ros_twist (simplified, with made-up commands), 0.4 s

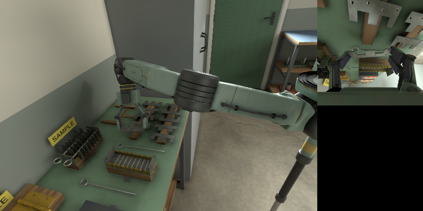R 810 9 917, -14 42 -90, -98 -19 7, 99. Base. Camera 517 494 1356, 28 -80 -54, -96 -28 -9

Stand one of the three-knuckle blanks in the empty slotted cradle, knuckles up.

twist: {linear: {x: -0.006, y: 0.088, z: 0.051}, angular: {x: -0.79, y: -0.38, z: 0.85}}
gripper: {position: 0.087}
cmd_vel: {linear: {x: 0.000, y: 0.000}, angular: {z: 0.000}}
